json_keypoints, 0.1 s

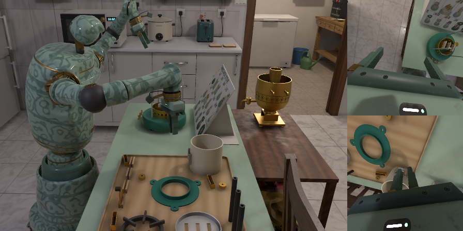R 578 -356 158, 5 -12 -99, -44 89 -13, 15. L 415 342 346, 42 0 -91, -1 -100 0, 110. Base. Camera 593 -1443 705, -1 91 -41, 100 2 1
{"right": {"points": [571.6, -341.9, 277.0, 585.8, -371.5, 160.3, 570.6, -340.7, 155.8]}, "left": {"points": [364.2, 342.1, 455.0, 414.2, 276.7, 346.1, 415.6, 406.7, 346.3]}, "base": [0.0, 0.0, 0.000]}

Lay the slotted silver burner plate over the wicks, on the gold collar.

{"right": {"points": [565.0, -392.4, 273.1, 577.4, -425.1, 157.0, 564.7, -393.4, 151.8]}, "left": {"points": [364.2, 342.0, 454.9, 414.3, 276.8, 346.0, 415.5, 406.8, 346.2]}, "base": [0.0, 0.2, 0.000]}
